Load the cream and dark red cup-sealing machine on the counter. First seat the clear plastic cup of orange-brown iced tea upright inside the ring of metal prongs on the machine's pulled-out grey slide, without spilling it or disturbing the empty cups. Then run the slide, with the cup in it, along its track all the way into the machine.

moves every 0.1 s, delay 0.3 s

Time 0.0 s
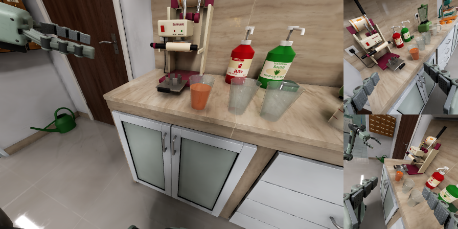C534 R577485291442537573575490565116e636541226 L448507341580533551548515414116e381567288

hold
L504500500499499501500
L511500501497497501500
L521501503496495502500
L528502504494493504500
L536502504492491505500
L543502505491489506500
L546504506490489506500
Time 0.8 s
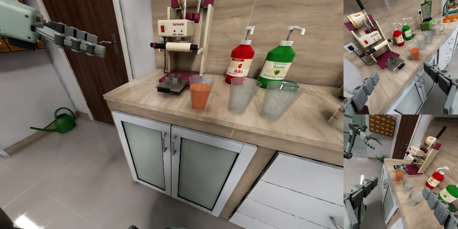C534 R577485291442538573575490565116e636541226 L455508342576538553553512416116e379562288

L544506506490489505500
L544507505491489505500e510401494
L547508505491489505500e528403502
L550509506490489505500
L549509505490490505500
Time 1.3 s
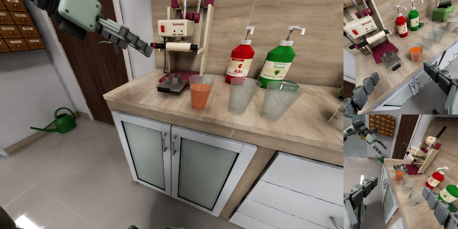C534 R577485291443538573576490565116e636541226 L478510346558557559569505427116e371520285

L548511505491490504500
L547512506491490504500e564450515
L544512505492491504500e559470523
L538511503494493503500e548489528
L530509503495494502500e536498526
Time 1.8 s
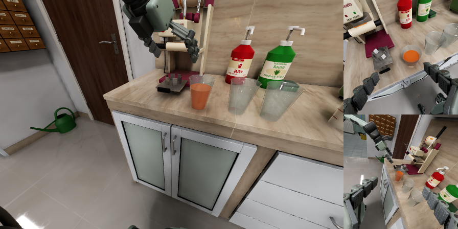C534 R577485291443538573576490565116e636541225 L505516349539573557582501443116e396471288

L521506502496496501500e526500518
L513503501498498501500e514501510
Le505504507
L501500500
Le498506507
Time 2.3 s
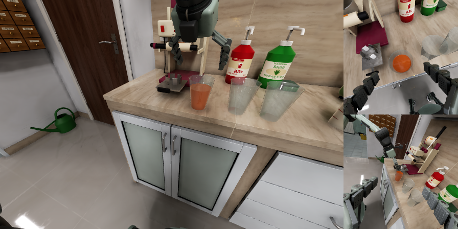C534 R577485291442538573576490565116e636541225 L522521350527581552589500454116e421463301

hold
L500501501
hold
hold
L501506505e500509510
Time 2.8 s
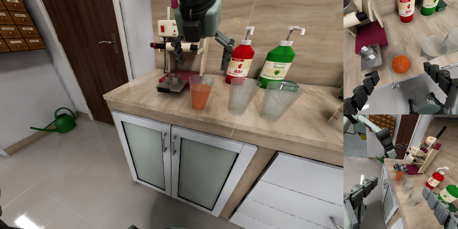C534 R577485291442537573575490565116e636541225 L523521351527581552589500454116e422465304

L503512510e501516518
L504517515e503518520
L505519516e504518519
L505519515e505514515
L505517513e505509510
L505514509
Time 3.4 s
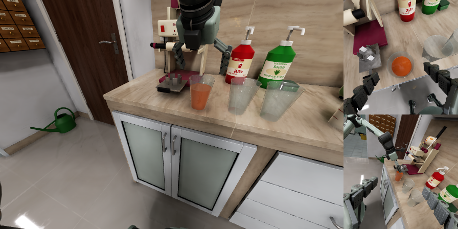C534 R577485291442537573575490565116e636541225 L524526355527581552589500454116e423471310

L504511507
L502506505
L501503501
hold
L500500500
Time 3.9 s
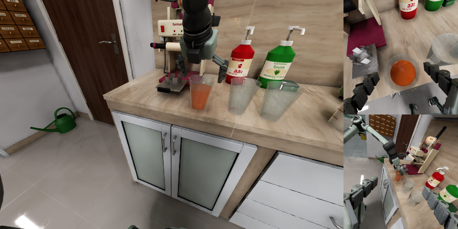C534 R577485291442537573576490565116e636541225 L526534361527581552589501454116e426476316

hold
hold
hold
L500500500499500500471
hold
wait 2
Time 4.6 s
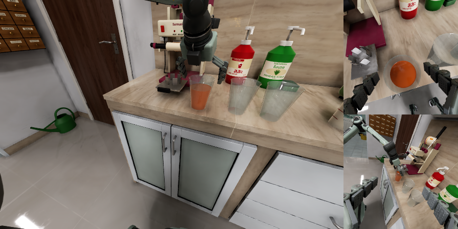C534 R577485291442537573575490565116e636541225 L527535362527581552589500454116e427476316

hold
hold
hold
hold
L500497500
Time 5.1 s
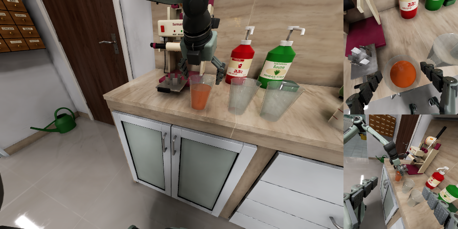C534 R577485291442537573575490565116e636541225 L527535362527581552589500454097e427476316

L499491501
L499482502
L498475503501499499500
L496471505
L494470508500498500500e498497496
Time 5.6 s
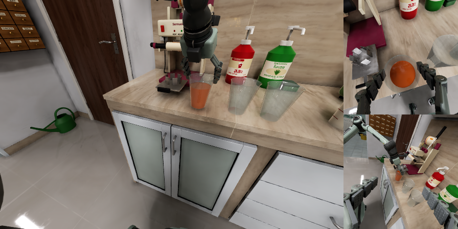C534 R577485291442538573575490565116e636541225 L526533362527581551589500454088e426476316

L491472513
L488477517500498500500
L485482521501497500500
L482487525501497500500
L479492531500497500500
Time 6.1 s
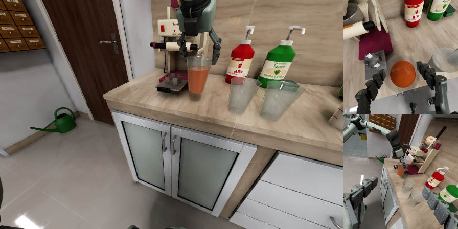C534 R577485291442537573575490565116e636541225 L523518367526581552590500456087e425473313

L476496535500497500500e493510506
L476497534501497500500e493511507
L477497532501497500500
L480498528500497500500
L484498523500497500500
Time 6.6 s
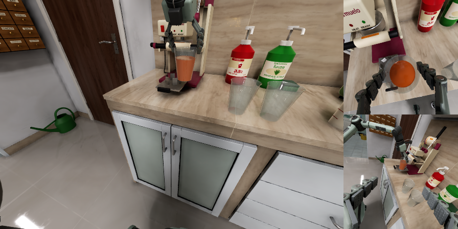C534 R577485291442537573575490565116e636541225 L512513383523581554592500461088e422476314

L488498517
L491498512501499500500
L495499507
L498499503
hold
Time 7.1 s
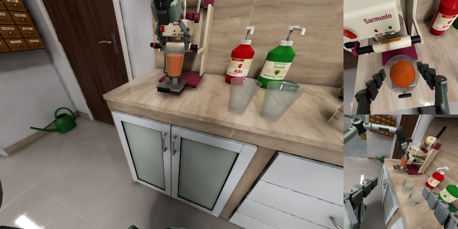C534 R577485291442537573575490565116e636541225 L502513397520581554594500465088e421479316

L500498500
hold
hold
hold
hold
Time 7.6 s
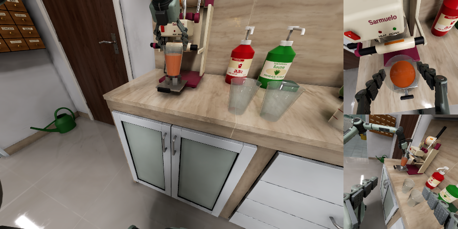C534 R577485291442537573575490565116e636541225 L501512398520581555594500466088e421479316

L500501505501499500500
L500503510502499499500
L500505511
L500506510501500499500
L500508506e499507504
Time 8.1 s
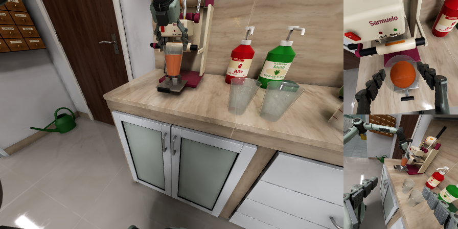C534 R577485291442537573575490565116e636541225 L501513400520580556594500466088e421479317

L500511502501500500500
L500511501
L500511501500500500500
L500512501499500501500
L501512501498500501500
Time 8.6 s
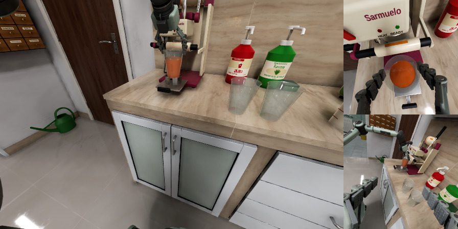C534 R577485291442538573575490565116e636541225 L502518404521579557594500466087e421482318

L501509501
L500507501
L500504500
hold
L500501499499500500500
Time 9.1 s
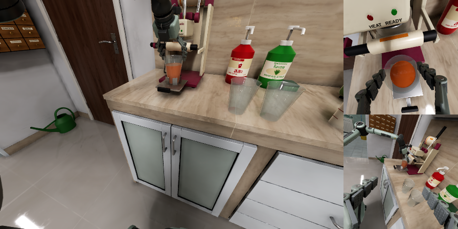C534 R577485291442537573575490565116e636541225 L502524405520581556594500466087e422484320

hold
hold
L500502500500500500522
hold
L500502500499500500500
